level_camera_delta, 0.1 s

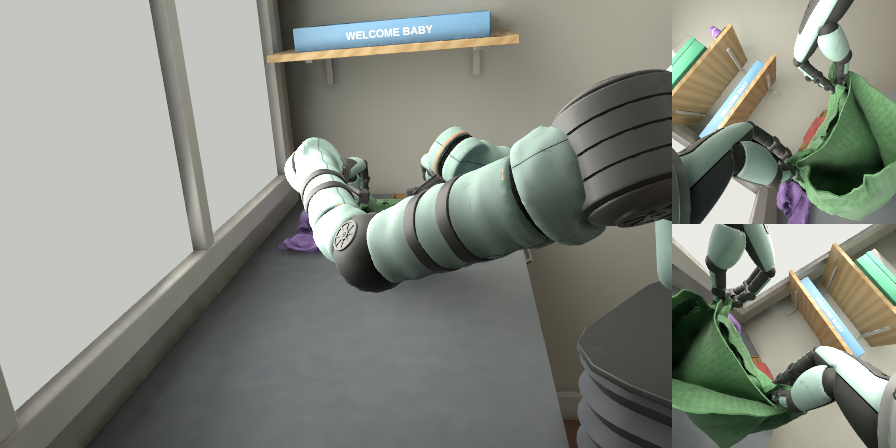R 155 316 1064, 11 84 53, -18 -51 84, 1, tips 11 35 104, 19 45 106, 4 51 105. L 16 316 1075, 10 84 53, -41 52 -75, 0, tips 14 -34 105, 18 -46 106, 3 -39 106. Base. Camera 1290, -3 32 95, 100 9 0

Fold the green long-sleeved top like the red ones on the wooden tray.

R500497502502500500499t505525488i497478489m499495497 L500496501501500499500t503472486i498517492m501511493 B500500500
